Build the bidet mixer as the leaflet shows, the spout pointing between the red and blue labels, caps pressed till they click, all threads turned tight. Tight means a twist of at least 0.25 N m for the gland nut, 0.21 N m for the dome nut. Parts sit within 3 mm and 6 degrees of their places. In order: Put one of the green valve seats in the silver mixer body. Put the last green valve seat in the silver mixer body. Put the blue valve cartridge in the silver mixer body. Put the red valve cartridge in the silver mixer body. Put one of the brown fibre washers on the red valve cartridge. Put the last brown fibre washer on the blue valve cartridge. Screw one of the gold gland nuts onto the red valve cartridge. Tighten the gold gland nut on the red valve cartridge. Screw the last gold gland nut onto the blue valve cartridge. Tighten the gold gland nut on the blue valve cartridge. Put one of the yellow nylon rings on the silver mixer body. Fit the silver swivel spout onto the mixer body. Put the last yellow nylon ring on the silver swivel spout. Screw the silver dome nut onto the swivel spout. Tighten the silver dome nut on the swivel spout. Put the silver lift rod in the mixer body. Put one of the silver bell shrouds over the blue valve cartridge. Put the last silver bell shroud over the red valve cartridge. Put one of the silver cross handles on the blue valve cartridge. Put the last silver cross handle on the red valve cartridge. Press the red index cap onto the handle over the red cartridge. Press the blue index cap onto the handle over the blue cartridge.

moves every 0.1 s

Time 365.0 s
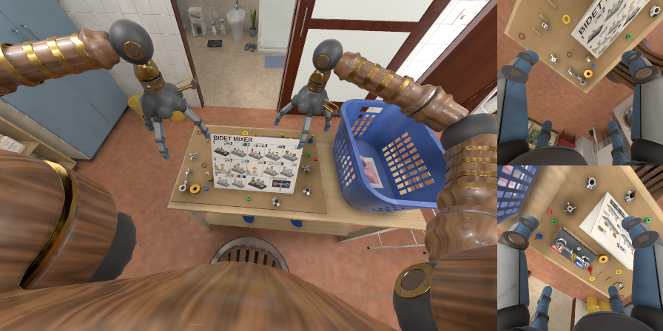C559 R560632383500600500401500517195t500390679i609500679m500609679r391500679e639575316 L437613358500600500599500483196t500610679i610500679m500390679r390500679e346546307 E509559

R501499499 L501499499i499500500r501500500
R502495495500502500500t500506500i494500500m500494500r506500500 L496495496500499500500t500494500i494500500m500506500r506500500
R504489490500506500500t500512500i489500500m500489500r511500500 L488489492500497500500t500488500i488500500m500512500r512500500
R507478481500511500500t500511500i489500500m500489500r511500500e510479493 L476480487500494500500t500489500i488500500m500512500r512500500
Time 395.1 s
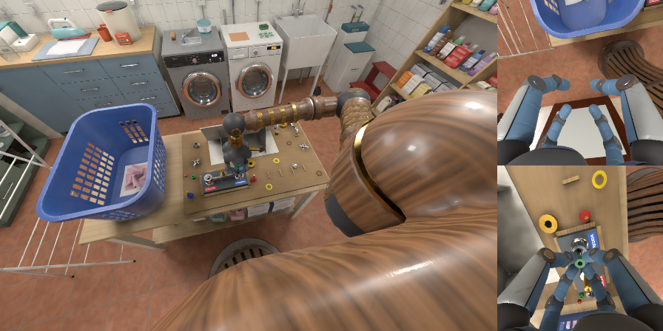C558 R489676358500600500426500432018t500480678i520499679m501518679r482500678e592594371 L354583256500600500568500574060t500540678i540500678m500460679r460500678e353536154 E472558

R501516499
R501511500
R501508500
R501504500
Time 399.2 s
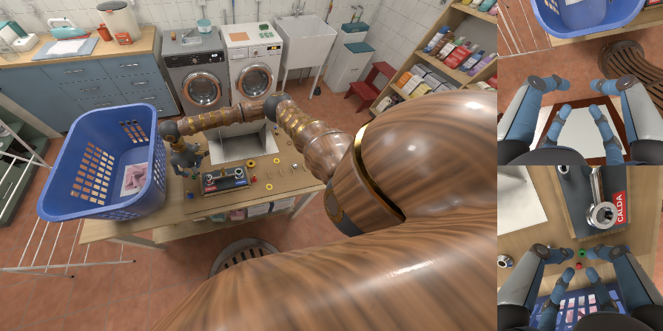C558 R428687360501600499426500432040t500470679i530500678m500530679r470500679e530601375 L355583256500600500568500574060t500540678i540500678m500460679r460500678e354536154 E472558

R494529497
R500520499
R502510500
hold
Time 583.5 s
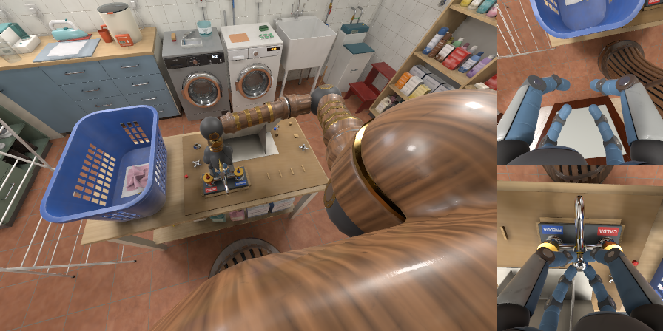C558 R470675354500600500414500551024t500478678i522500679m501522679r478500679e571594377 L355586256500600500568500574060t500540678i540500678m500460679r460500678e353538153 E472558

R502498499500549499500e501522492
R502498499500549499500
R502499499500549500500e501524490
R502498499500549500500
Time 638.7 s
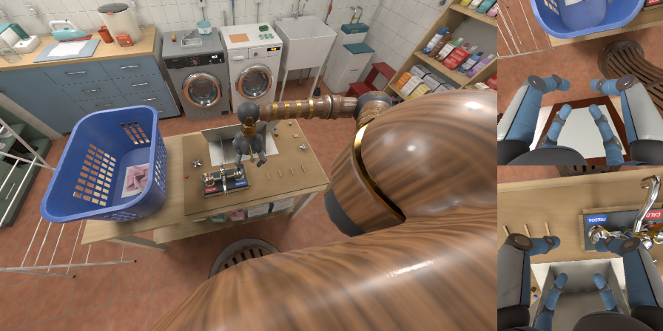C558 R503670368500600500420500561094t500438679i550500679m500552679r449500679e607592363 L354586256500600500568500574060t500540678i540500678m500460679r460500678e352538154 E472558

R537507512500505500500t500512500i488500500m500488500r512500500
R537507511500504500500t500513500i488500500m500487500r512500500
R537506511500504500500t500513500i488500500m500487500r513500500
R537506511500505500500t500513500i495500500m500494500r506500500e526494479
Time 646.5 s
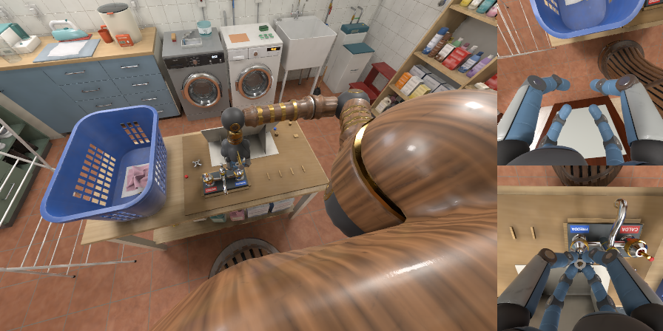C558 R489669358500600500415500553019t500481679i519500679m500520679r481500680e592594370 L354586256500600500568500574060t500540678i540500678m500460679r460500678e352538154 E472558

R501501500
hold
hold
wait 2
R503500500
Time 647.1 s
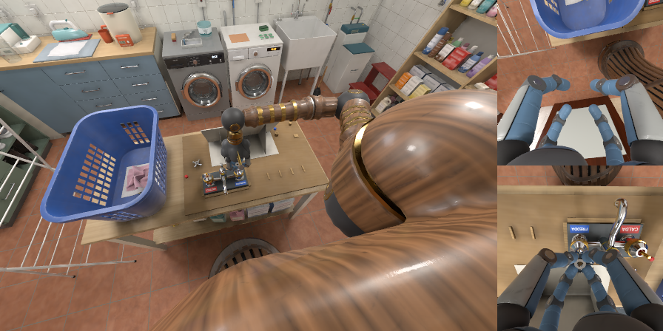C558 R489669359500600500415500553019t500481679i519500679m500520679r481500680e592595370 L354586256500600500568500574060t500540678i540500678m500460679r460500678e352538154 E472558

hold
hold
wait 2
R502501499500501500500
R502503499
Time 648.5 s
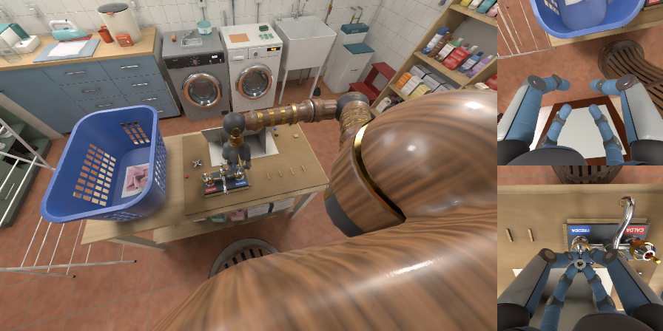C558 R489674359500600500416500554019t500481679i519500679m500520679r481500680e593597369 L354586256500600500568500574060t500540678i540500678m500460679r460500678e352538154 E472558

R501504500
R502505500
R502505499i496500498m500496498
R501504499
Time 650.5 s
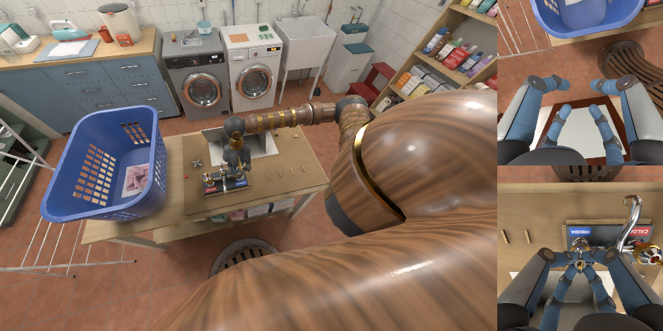C558 R489678359500600500416500554023t500479679i522500679m500522679r479500679e593599369 L354586256500600500568500574060t500540678i540500678m500460679r460500678e352538154 E472558

R501497499t500492500i508500500m500508500r491500500
R501494499t500491500i509500500m500508500r490500500
R501486500
R501476500i504500500m500504500r496500500
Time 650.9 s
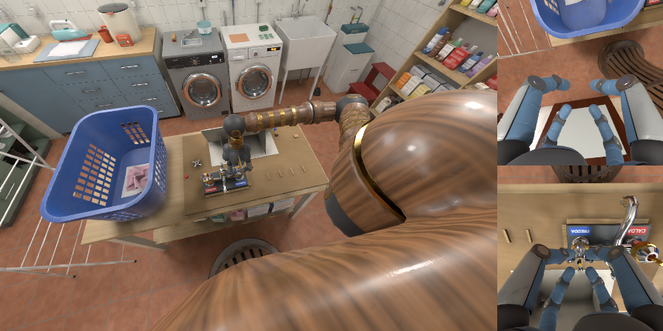C558 R489675359500600500416500554040t500470679i530500679m500529679r470500679e593597369 L354586256500600500568500574060t500540678i540500678m500460679r460500678e352538154 E472558

R499462499
R494451499500499500500e491475512
R482453497500494500500e477473517
R469463496500489500500
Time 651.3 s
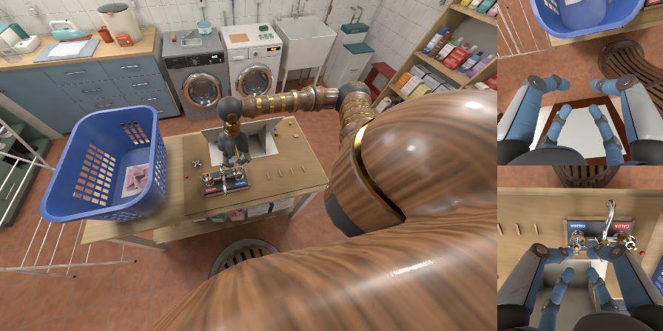C558 R485656358500600500414499550043t500469679i531500679m500531679r469500679e588588374 L354586256500600500568500574060t500540678i540500678m500460679r460500678e352538154 E472558

R456484496500486500500
R448505494500484500500
R447520494500484500500e443505510
R449528495500484500500
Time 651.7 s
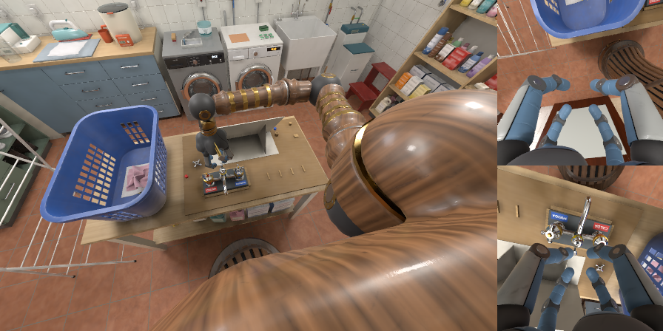C558 R464656356501600500404501529043t500469679i531500679m500531679r469500679e565586380 L354586256500600500568500574060t500540678i540500678m500460679r460500678e353537154 E472558

R451531496500483501500
R453532498500483501500
R453533504501483502500e453510496
R455534510501483502500
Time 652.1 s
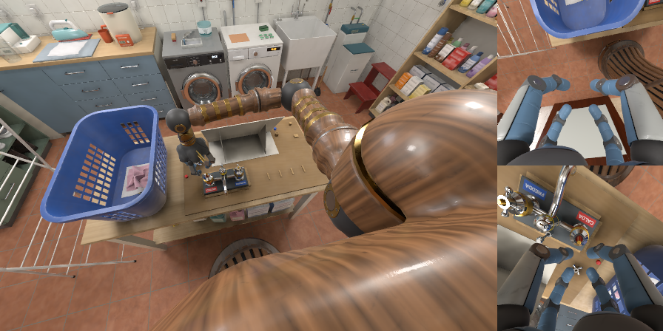C558 R444668356501600499400501507043t500469679i531500679m500531679r469500679e542591380 L355586256500600500568500574060t500540678i540500678m500460679r460500678e353537154 E472558

R461532522500484501500
R468531533501484501500
R481528544501483502500e482505495
R492526549501484502500e490502497
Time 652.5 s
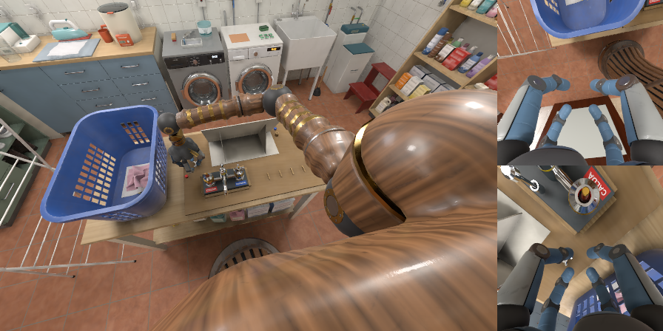C558 R428683367501600499402501481043t500469679i531500679m500531679r469500679e529594377 L355586256500600500568500574060t500540678i540500678m500460679r460500678e353537154 E472558

R498529542501487502500e493507496
R500533528501490501500e492513494
R502528514e494513494
R502519505e497509496
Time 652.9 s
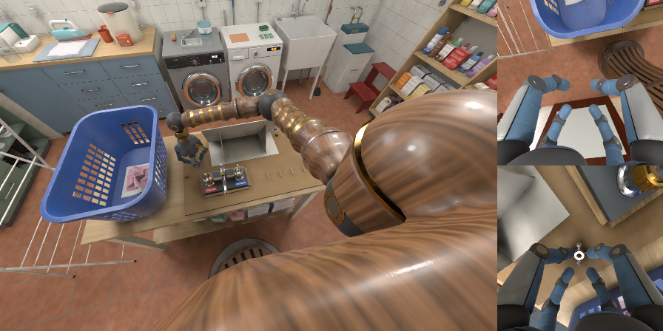C558 R426696383501600499407500464043t500469679i531500679m500531679r469500679e526598375 L355586256500600500568500574060t500540678i540500678m500460679r460500678e353537153 E472558

R502510500501500501500
hold
hold
hold
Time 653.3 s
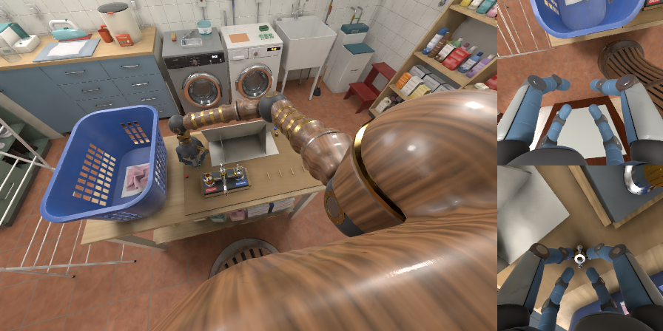C558 R426700384500600499407500463043t500469679i531500679m500531679r469500679e526599375 L355586256500600500568500574060t500540678i540500678m500460679r460500678e353537153 E472558

R501504500500499500500t500503500i496500500m500496500r504500500
R501509500t500505500i494500500m500494500r506500500
R501510500501499500500t500505500
R502508500t500505500i494500500m500494500r506500500
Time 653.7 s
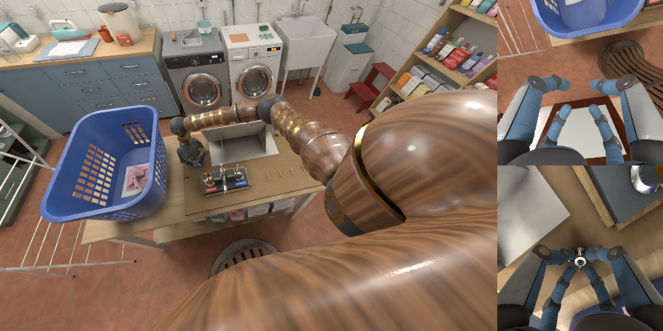C558 R426702384500600500407500463035t500472679i528500679m500528679r473500679e525601374 L355586256500600500568500574060t500540678i540500678m500460679r460500678e353537153 E472558

R502504499t500505500i494500500m500494500r506500500
Rt500505500i494500500m500494500r506500500
Rt500505500i493500499m500494499r507500499
Rt500505500i493500499m500494499r507500499
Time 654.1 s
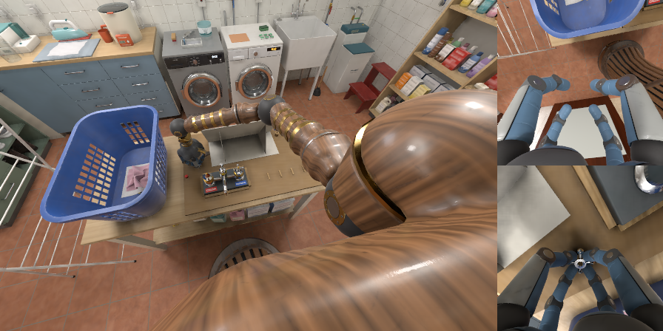C558 R426704384500600500407500462022t500479679i521500680m500521679r480500680e525602374 L355586256500600500568500574060t500540678i540500678m500460679r460500678e353537153 E472558

Rt500505500i498500499m500498499r502500499
Rt500502499i495500498m500496498r504500498
Rt500503497i493501496m500494496r506500496
hold
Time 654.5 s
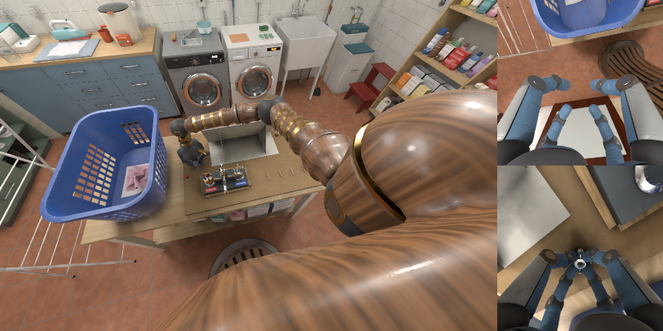C558 R426704384500600500407500462019t500481679i520500680m500520679r481500679e525602374 L355586256500600500568500574060t500540678i540500678m500460679r460500678e353537154 E472558

R501498500t500503498i494500497m500494497r506500497
R501495499m500495498
R501488499
R502480497500499500500
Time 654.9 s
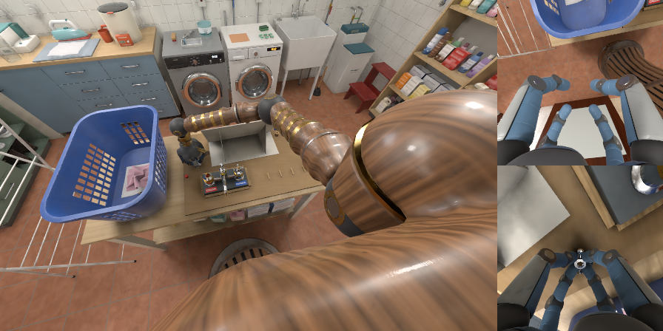C558 R426703383500600500407500462019t500480679i519500679m500520679r481500679e526601374 L355586256500600500568500574060t500540678i540500678m500460679r460500678e353537153 E472558

R503469488500494500500e504485506
R503461477500488500500e505479508
R505460466500485500500e504478508
R507463459499483500500e505480507
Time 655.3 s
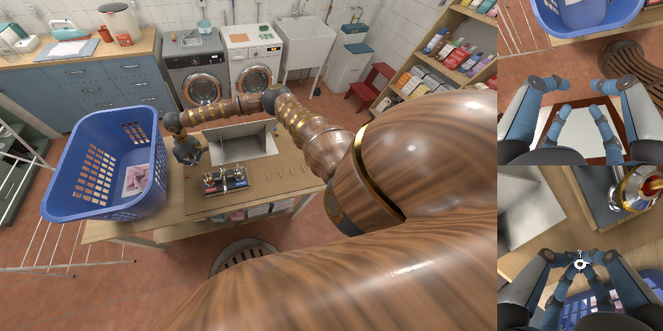C558 R427687374500600501414500448019t500480679i519500679m500520679r481500679e529593378 L355586256500600500568500574060t500540678i540500678m500460679r460500678e353537153 E472558

R513464458499482500500
R521464461499482499500
R529465469499483499500
R534468475499484499500e523481507
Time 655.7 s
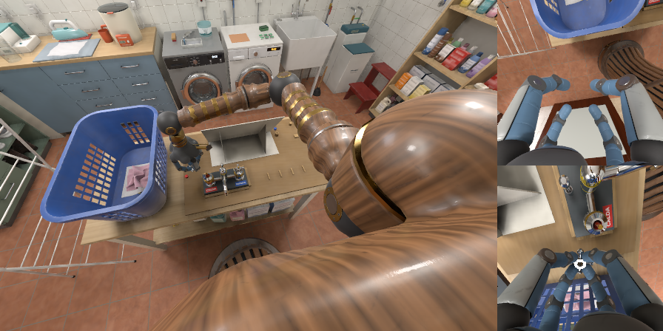C558 R435671357499600501432500427019t500481679i519500679m500520679r481500679e536584381 L355586256500600500568500574060t500540678i540500678m500460679r460500678e353537154 E472558

R535475482499486499500e524482506
R531483487499488499500e522488504
R524495490499491499500e517496502
R518504492499495500500
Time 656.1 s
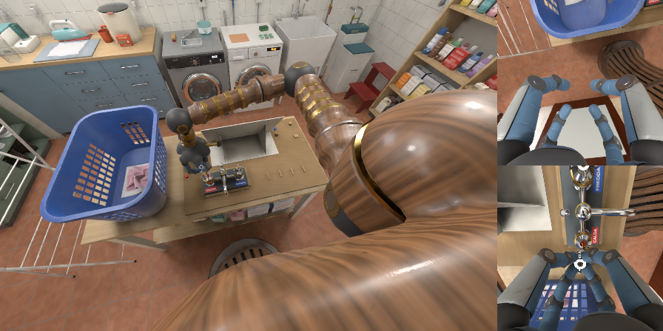C558 R448663351500600501446500416019t500480679i519500679m500520679r481500679e546579383 L355586256500600500568500574060t500540678i540500678m500460679r460500678e353537154 E472558

R511509495
R505511498500499499500
R502510499
R501507499
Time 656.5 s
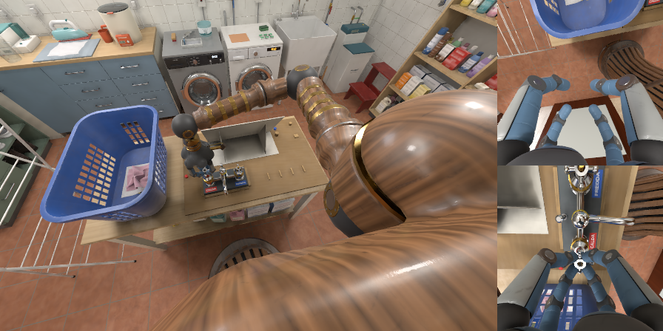C558 R450668350500600500448500415019t500480679i519500679m500520679r481500679e548581382 L355586256500600500568500574060t500540678i540500678m500460679r460500678e353537154 E472558

R502503500
R502501500
hold
hold
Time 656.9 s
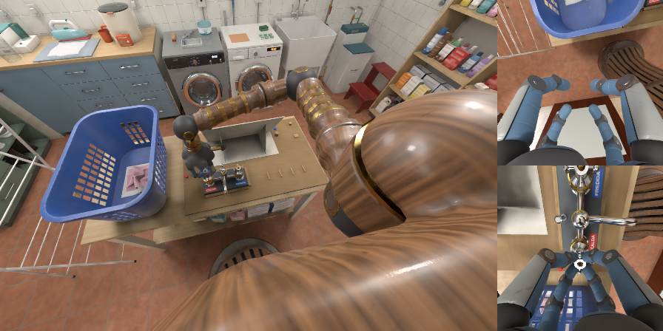C558 R450669350500600500448500415019t500481679i519500679m500520679r481500679e548582382 L355586256500600500568500574060t500540678i540500678m500460679r460500678e353537154 E472558

hold
R501500500
R502502500
R502503500
R501504500
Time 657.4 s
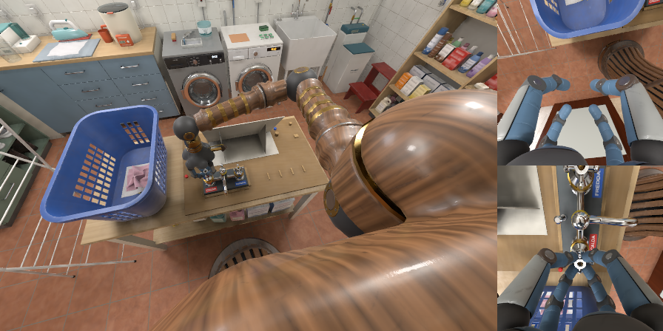C558 R450670350500600500448500415019t500481679i519500679m500520679r481500679e548583382 L355586256500600500568500574060t500540678i540500678m500460679r460500678e353537154 E472558

R501504500
R502504500i494500497m501495498r506501498
R502504500
R501505499
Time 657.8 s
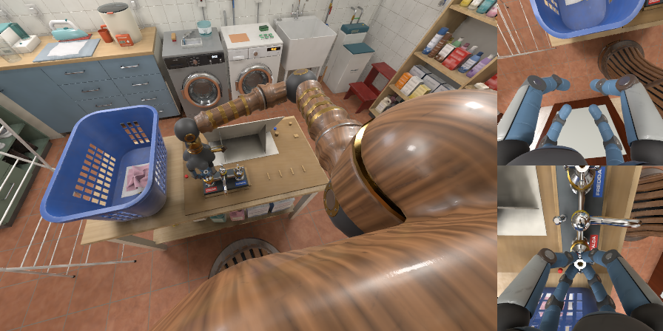C558 R450672350500600500448500415019t500481679i519500679m500520679r481500679e548584382 L355586256500600500568500574060t500540678i540500678m500460679r460500678e353537154 E472558

R501505499
R502505499
R502504499
R501504500
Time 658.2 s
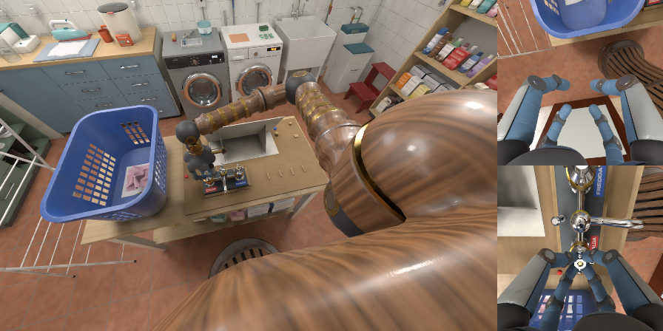C558 R451675350500600500448500415019t500481679i519500679m500520679r481500680e548586382 L355586256500600500568500574060t500540678i540500678m500460679r460500678e353537154 E472558

R501504500
R501504499
R501505499e499500500
R502504500
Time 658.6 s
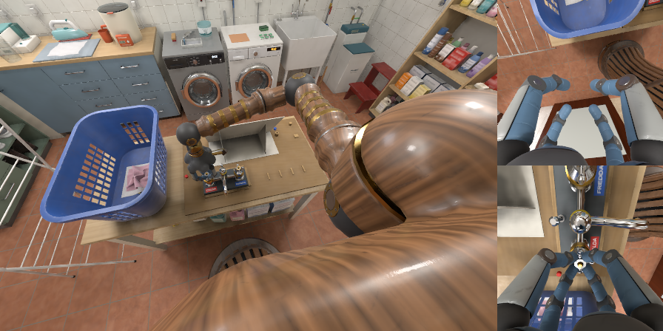C558 R450678350500600500448500415019t500481679i519500679m500520679r481500680e547587381 L355586256500600500568500574060t500540678i540500678m500460679r460500678e353537154 E472558

R502502500
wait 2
Rt500501500i497500499m500497499r503500499
R502502500t500501500i499500500m500500501r501500500
Rt500499500i501500500m500501500r499500500
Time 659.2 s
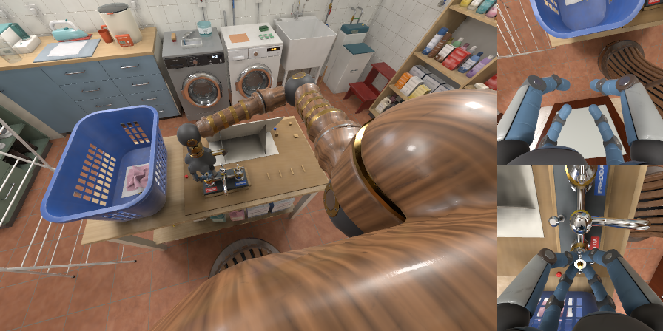C558 R450678350500600500448500415020t500480679i520499680m500520679r481500680e547587381 L355586256500600500568500574060t500540678i540500678m500460679r460500678e353538154 E472558

R501500499t500498500i502500500m500502500r498500500
R501499499t500497499i502500499m500502499r498500499
Rt500497500i503500500m500503500r497500500
R502498500t500494500i507500500m500507500r492500500
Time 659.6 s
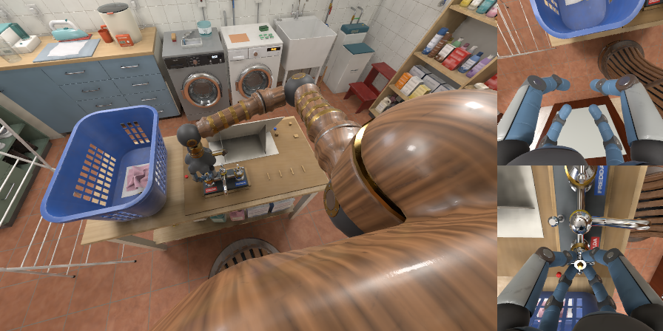C558 R450679350500600500448500415025t500477679i522499679m500522679r478500679e547587381 L355586256500600500568500574060t500540678i540500678m500460679r460500678e353538154 E472558

R502494500m500506500r493500500
R501485500r496500499
R500477501i501501499
R495473507500500501500
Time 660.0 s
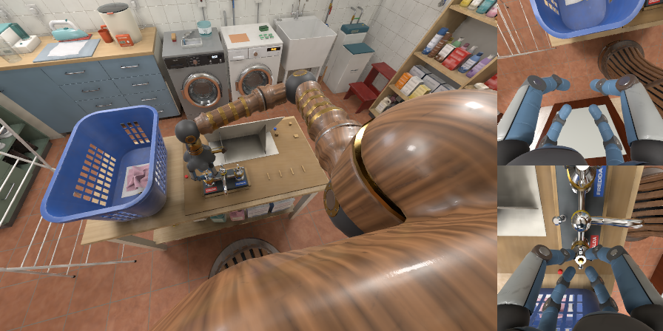C558 R450673350500600500448500415035t500473679i528500679m500528679r473500679e548584382 L355586256500600500568500574060t500540678i540500678m500460679r460500678e353538154 E472558

R489477515
R479496526499500501500m500500499e486497500
R470517532499501502500e481507498
R462528527500501503500e472515495
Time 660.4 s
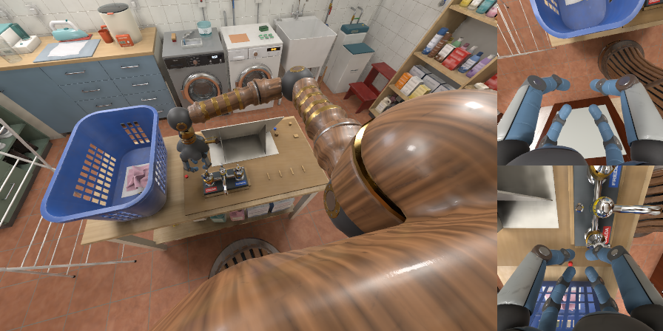C558 R441671361499600499447498415035t500473679i527500678m500528679r473500679e543582382 L355586256500600500568500574060t500540678i540500678m500460679r460500678e353538154 E472558

R456532517500500503500
R453534503500500503500
R455535493501501503500
R465537490501501503500e466523485
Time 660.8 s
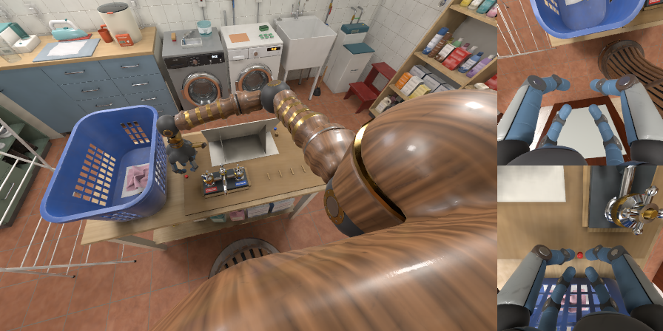C558 R421686364496600498447496415035t500473679i527500678m500528678r473500679e525592377 L355586256500600500568500574060t500540678i540500678m500460679r460500678e353537153 E472558

R477538492501500503500e476522486
R490531497e487517490
R499522498e495512494
R501511499e499507497
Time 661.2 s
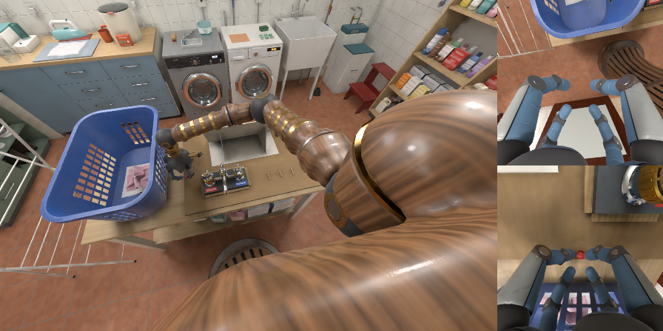C558 R414700362494600498447495415035t500473679i527500678m500528678r473500679e519599373 L355586256500600500568500574060t500540678i540500678m500460679r460500678e353537154 E472558

Re499504498
hold
hold
R502505499t500503500i498500500m500498500r503500500
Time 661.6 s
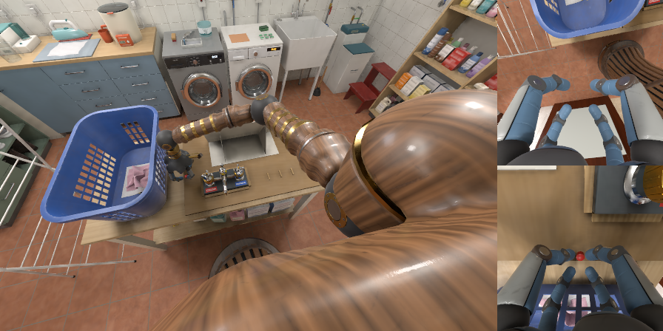C558 R414700362493600499447495415035t500473679i527500678m500528678r473500679e519600373 L355586256500600500568500574060t500540678i540500678m500460679r460500678e353537154 E472558

R502511500t500505500i496500500m500496500r505500500
R501511500t500505500
R501508500t500505500i496500500m500496500r505500500
R501504499t500505500i496500500m500496500r505500500
